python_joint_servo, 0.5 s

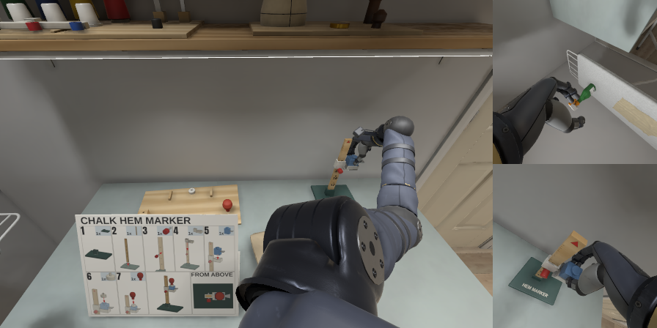R joints -40 43 100 67 -128 77 159, 12 -841 960, 4 1 -100, 48 -87 1, 24, tips 15 27 124, 23 66 125, 7 66 125, -10 42 56, -22 42 51. L joints 76 20 -69 99 23 -97 -25, 640 110 1128, 58 72 -37, -58 69 43, 38, tips 15 -20 125, 24 -73 125, 6 -73 125, -10 -40 66, -22 -39 59. Torso joints 733. Base. Head -63 39. Camera 89 -76 1456, 35 -69 -63, -89 -46 0
right.servo_j([-0.691, 0.748, 1.737, 1.167, -2.240, 1.337, 2.768])
right.gripper.move(0.024)
right.move_thumb(0.015, 0.027, 0.124)
right.move_index(0.023, 0.066, 0.125)
right.move_middle(0.007, 0.066, 0.125)
right.move_ring(-0.010, 0.042, 0.056)
right.move_little(-0.022, 0.042, 0.051)
left.servo_j([1.333, 0.351, -1.201, 1.732, 0.395, -1.693, -0.445])
left.gripper.move(0.038)
left.move_thumb(0.015, -0.020, 0.125)
left.move_index(0.024, -0.073, 0.125)
left.move_middle(0.006, -0.073, 0.125)
left.move_ring(-0.010, -0.040, 0.066)
left.move_little(-0.022, -0.039, 0.059)
torso.move(0.733)
base.move(0.000, 0.000, 0.000)
head.move(-1.098, 0.680)

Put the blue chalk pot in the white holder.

right.servo_j([-0.690, 0.747, 1.736, 1.168, -2.240, 1.337, 2.768])
right.gripper.move(0.031)
right.move_thumb(0.015, 0.023, 0.124)
right.move_index(0.024, 0.070, 0.125)
right.move_middle(0.007, 0.070, 0.125)
right.move_ring(-0.010, 0.041, 0.056)
left.gripper.move(0.039)
left.move_thumb(0.015, -0.020, 0.124)
left.move_index(0.024, -0.074, 0.126)
left.move_ring(-0.010, -0.041, 0.065)
left.move_little(-0.021, -0.039, 0.059)
head.move(-1.097, 0.680)
